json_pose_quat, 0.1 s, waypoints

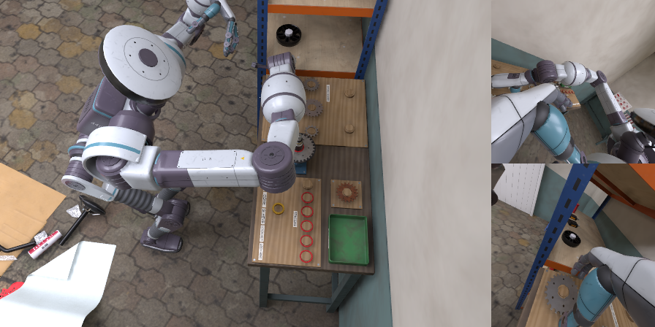R 554 352 871, 0 0 -100, 22 97 0, 90, tips 21 3 154, 33 113 154, 9 113 154. L 296 269 1151, -40 -86 -32, -92 35 20, 119, tips 21 14 152, 30 -130 154, 6 -130 154. Base. Camera 604 -827 2341, -9 47 -88, 99 14 -2
{"right": {"position": [0.554, 0.352, 0.871], "rotation": [0.001, -0.112, -0.994, 0.001], "gripper": 0.090, "thumb": [0.021, 0.003, 0.154], "index": [0.033, 0.113, 0.154], "middle": [0.009, 0.113, 0.154]}, "left": {"position": [0.296, 0.269, 1.151], "rotation": [0.523, 0.505, -0.635, 0.262], "gripper": 0.119, "thumb": [0.021, 0.014, 0.152], "index": [0.030, -0.130, 0.154], "middle": [0.006, -0.130, 0.154]}, "base": [0.000, 0.000, 0.000]}

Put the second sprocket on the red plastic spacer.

{"right": {"position": [0.550, 0.368, 0.849], "thumb": [0.021, 0.002, 0.154], "index": [0.033, 0.112, 0.154], "middle": [0.009, 0.112, 0.154]}, "left": {"thumb": [0.021, 0.013, 0.152]}}
